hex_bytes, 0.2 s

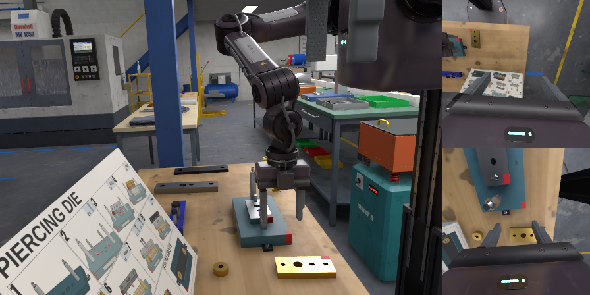R 122 340 695, 0 100 0, 100 0 4, 67. L 106 -6 329, 0 100 1, 2 1 -100, 110. Base. Camera 431, -1 25 97, 100 4 0

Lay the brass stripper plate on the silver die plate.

7FF82B7F380A80180064683D8037F28007F880000060480F801
